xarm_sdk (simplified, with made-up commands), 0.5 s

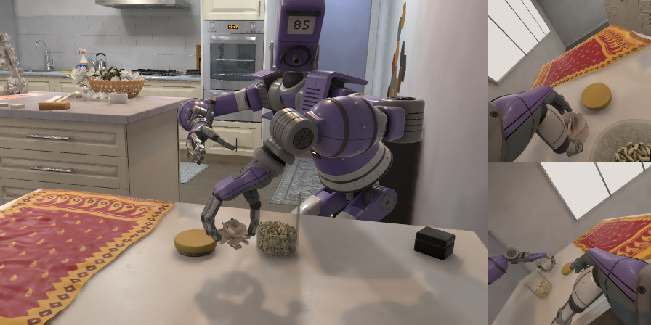R 438 113 145, -34 87 -36, 93 36 0, 96, tips 15 -10 124, 21 103 125, 4 104 125, -13 104 121. L 550 482 76, 0 0 -100, -95 31 0, 56, tips 15 -12 125, 21 -84 126, 4 -82 126, -13 -78 121. Camera 858 1168 405, -42 -87 -25, -90 43 2
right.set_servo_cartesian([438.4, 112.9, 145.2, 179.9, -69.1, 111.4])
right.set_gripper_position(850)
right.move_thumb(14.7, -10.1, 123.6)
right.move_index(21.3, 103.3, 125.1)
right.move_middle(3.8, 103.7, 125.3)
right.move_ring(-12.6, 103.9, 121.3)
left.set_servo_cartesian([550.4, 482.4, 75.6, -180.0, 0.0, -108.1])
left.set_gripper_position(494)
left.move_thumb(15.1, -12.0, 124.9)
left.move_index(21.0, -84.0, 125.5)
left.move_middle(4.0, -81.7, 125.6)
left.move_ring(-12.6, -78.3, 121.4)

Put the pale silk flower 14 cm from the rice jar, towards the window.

right.set_servo_cartesian([438.5, 113.0, 145.0, 179.9, -69.1, 111.4])
right.move_thumb(14.8, -10.1, 123.1)
right.move_index(21.2, 103.4, 125.3)
right.move_middle(3.8, 103.8, 125.2)
right.move_ring(-12.6, 104.1, 121.2)
left.set_servo_cartesian([521.2, 559.9, 35.5, -180.0, 0.1, -104.7])
left.set_gripper_position(346)
left.move_thumb(15.9, -18.5, 124.7)
left.move_index(20.9, -78.6, 125.5)
left.move_middle(4.0, -79.5, 124.6)
left.move_ring(-12.6, -77.6, 121.3)
